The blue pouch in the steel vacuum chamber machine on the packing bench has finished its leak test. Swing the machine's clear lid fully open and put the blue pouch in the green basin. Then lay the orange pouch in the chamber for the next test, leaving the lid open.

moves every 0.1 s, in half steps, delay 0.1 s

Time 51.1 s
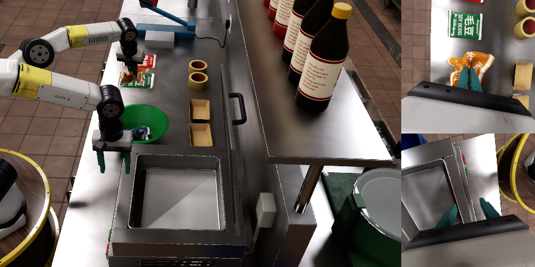C541 R452735465500600500400500498065e372637441 L446758631504596527599500485006e369694563

L496498498
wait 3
R497498483 L502494483
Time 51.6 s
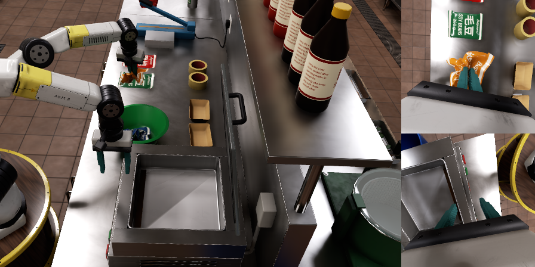C541 R452735465500600500400500498065e372637441 L446758631504596527599500485006e369694563

R498496461 L508488462499500497500
R496494433 L518480435496502495500
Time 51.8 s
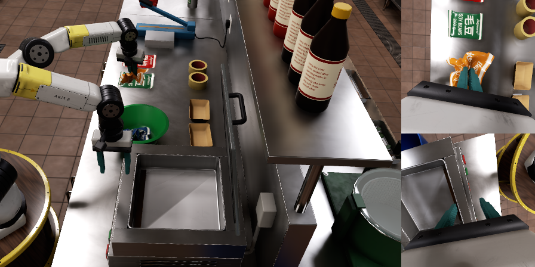C541 R452735464500600500400500498065e371637441 L446758630504596527599500485006e369693563

R496494411 L523476415495502493500
R496494397 L529474400495500493500
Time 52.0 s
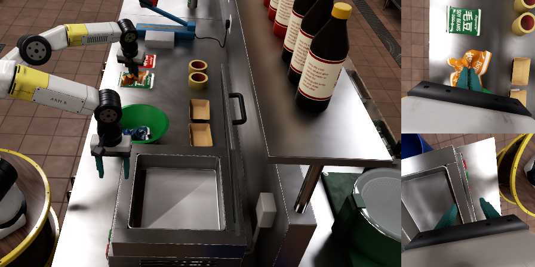C541 R451735457500600500400500498065e369637441 L448756623506596526599498484006e368688561

R496494390 L531472395495500493500
R496492388 L531472395494502495500
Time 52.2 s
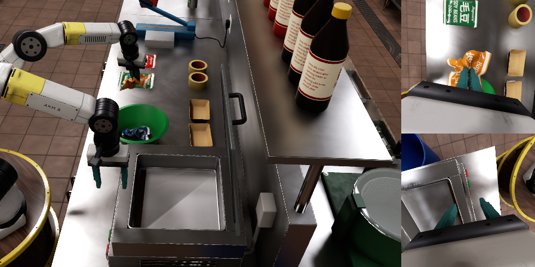C541 R451734443500600500400500498065e368637441 L452753610509597523599494484006e366680555

R496492390 L530472396492502494490
R495492394 L531472395493500492500
